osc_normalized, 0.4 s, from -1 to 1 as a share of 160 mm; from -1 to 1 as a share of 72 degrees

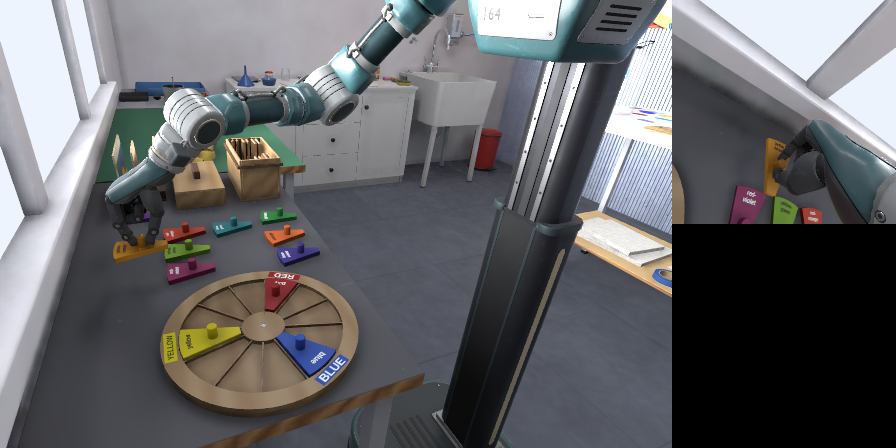R 608 -203 81, 1 1 -100, 98 -19 0, 2, tips 15 34 124, 16 58 126, 6 44 68, -10 40 60, -21 39 54. Base. Camera 573 451 425, -40 -79 -46, -90 42 6

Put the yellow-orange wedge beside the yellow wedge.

[-0.289, 0.549, 0.000, -0.001, 0.000, -0.214, 1.00, 0.000, 0.000, 0.000, 0.000, 0.000, 0.000, 0.000, 0.001, -0.011, 0.000, 0.005, -0.014, -0.002, 0.005, -0.007, 0.000, 0.000, 0.000]
